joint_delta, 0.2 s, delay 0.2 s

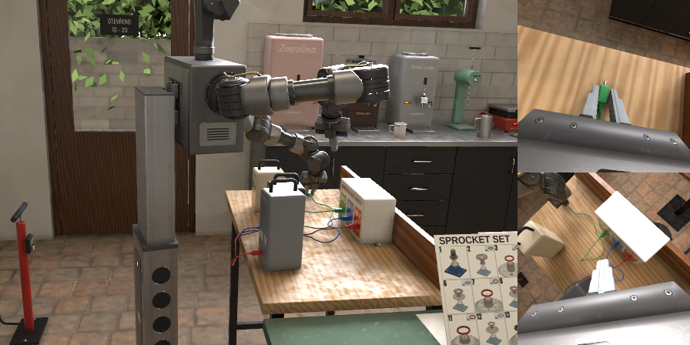R joints 101 32 -93 126 -67 -14 -43, 499 -101 340, 35 36 -87, 72 -69 0, 0. L joints 53 12 -50 33 -43 -72 -36, 655 351 17, 12 53 -84, 98 -22 0, 19. Torso joints 916. Base. Camera -447 -1707 757, 37 89 -27, 93 -37 4

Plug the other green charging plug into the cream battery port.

R497490501498502499495500 L493513514536472484518481 B500500500
